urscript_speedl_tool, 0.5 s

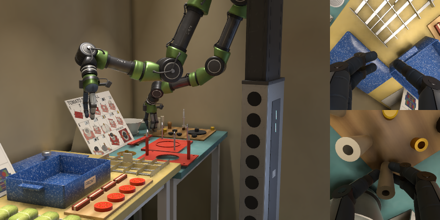R -83 492 2419, 1 100 0, 60 0 -80, 12, tips 0 -15 145, 12 14 147, -12 14 147. L -283 283 1648, 0 100 0, 36 0 -93, 27, tips 0 23 145, 12 -21 147, -12 -21 147. Base. Camera 536, 0 16 99, 100 0 0

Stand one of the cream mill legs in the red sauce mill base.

speedl(in_tool([-0.001, 0.002, -0.066, 0.00, 0.00, 0.00]), a=5) # right
rq_move(255) # right
set_thumb([0.000, 0.003, -0.002]) # right
set_index([0.000, -0.002, -0.002]) # right
set_middle([0.000, -0.005, -0.002]) # right
speedl(in_tool([0.000, 0.000, 0.000, 0.00, 0.00, 0.00]), a=5) # left
rq_move(200) # left
set_thumb([0.000, 0.000, 0.000]) # left
set_index([0.000, 0.000, 0.000]) # left
set_middle([0.000, 0.000, 0.000]) # left
set_base([0.000, 0.000, 0.000])
